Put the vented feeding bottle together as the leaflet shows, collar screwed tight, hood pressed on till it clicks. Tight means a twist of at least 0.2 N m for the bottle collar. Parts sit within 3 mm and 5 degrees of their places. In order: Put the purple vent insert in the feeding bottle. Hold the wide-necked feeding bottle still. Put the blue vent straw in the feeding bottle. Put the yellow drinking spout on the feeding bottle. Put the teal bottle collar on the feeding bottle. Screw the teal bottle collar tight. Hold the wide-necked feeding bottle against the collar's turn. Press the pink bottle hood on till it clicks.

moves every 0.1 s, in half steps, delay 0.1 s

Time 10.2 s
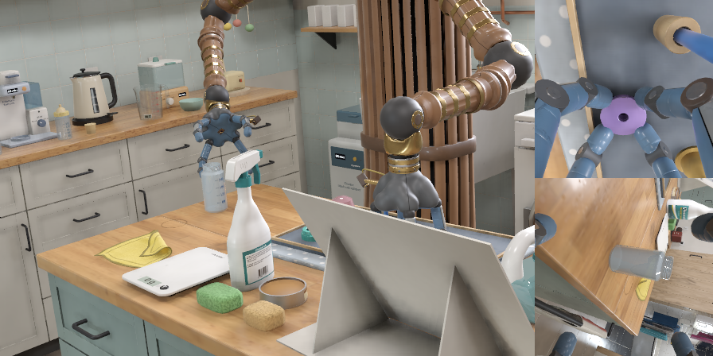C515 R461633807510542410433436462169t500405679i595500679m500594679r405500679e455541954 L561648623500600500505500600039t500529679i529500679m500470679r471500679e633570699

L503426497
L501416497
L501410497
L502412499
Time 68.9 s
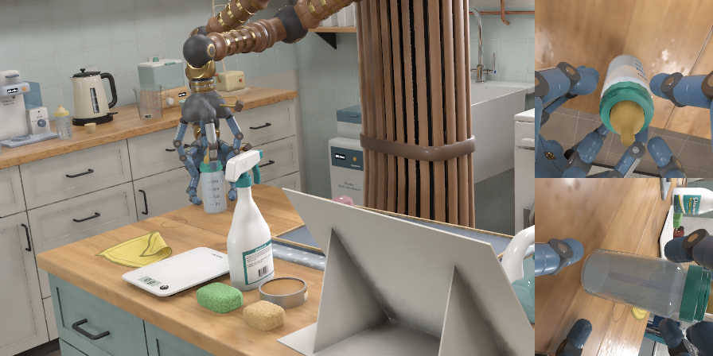C515 R454643771510542410433436462112t500435679i565500679m502567679r435500679e446560926 L455621759500600500520500402077t500548679i552501680m499452679r444496680e516546844

R503480560t500492500i508500500m498507500r492500500 L519442489499494503500i497499499r507503499
R510480564t500487500i513500500m499513500r487500500 L534460478499488507500r505502500
R517478571t500484500i516500500m499517500r483500500 L555474466498482514500
R525476579t500483500i518500500m500518500r482500500 L571480454497474521500i499500500e514502516
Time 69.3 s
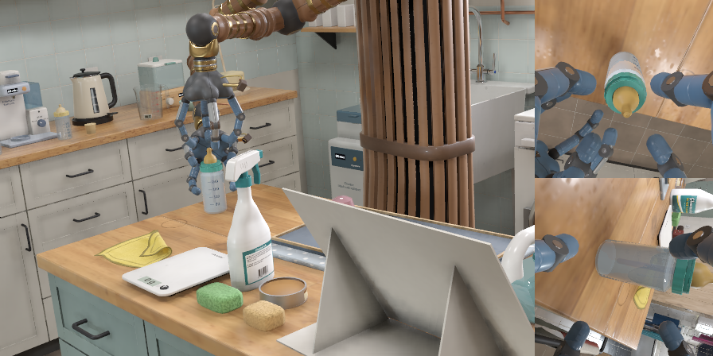C515 R455639785510542410433436462131t500424679i575500679m500575679r425500679e449553939 L460610756495600499526501403078t500549679i549500679m500451679r450499679e517543847

R528474580t500484500i517500500m500517500r483500500 L582486449496468530500e517504518
R526474576t500489500 L589490446495462533500e520508519
R521480561 L596494440496456530500e514510511
R516486539 L599498437499450527500e502504499
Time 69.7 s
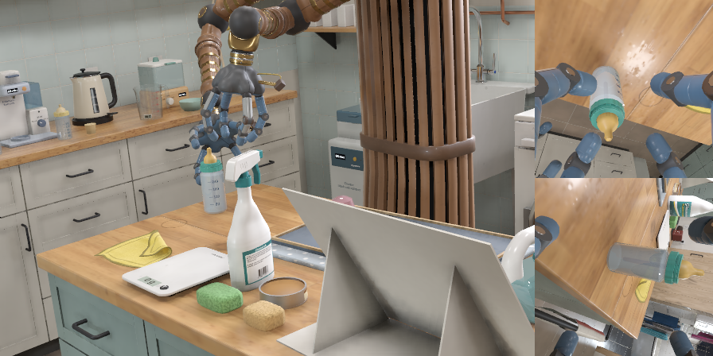C515 R460634803510543410433436462168t500406679i594500679m500594679r407500679e455544952 L477606745474596492550507413078t500549679i549500679m500451679r451500679e520544850

R508494518 L602506431504444518500e481494482
L605510427508442507500e461486463
L604514430510440502500e455486450
L601516433510442502500e454490442
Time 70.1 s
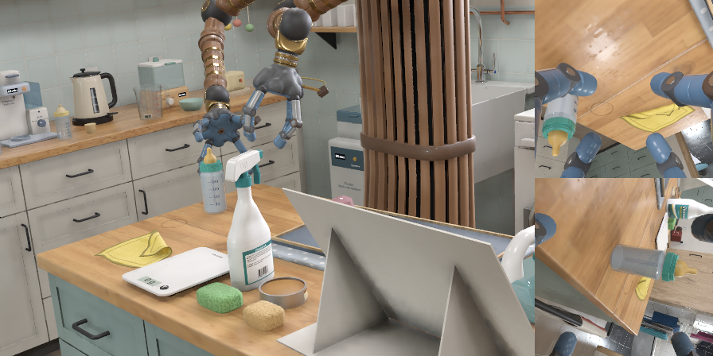C515 R461633806510542410433436462170t500405679i594500679m500595679r406500679e455542954 L499608729468593483579517442078t500549679i549500679m500451679r451500679e513543842

L589516444507450501500e462494445
L573516453504460498500e473498455
L568522457502464499500e479504459
L571528454501464502500e479512455
